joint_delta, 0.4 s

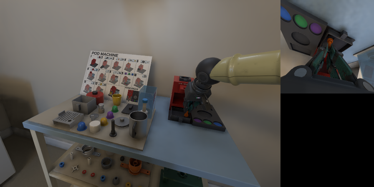R joints 113 59 57 105 -106 -49 45, 847 -356 75, 54 7 -84, -14 99 -1, 9. Torso joints 550. Camera 279 -238 341, 91 18 -38, 22 -97 7

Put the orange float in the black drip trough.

R495501497503490509509491
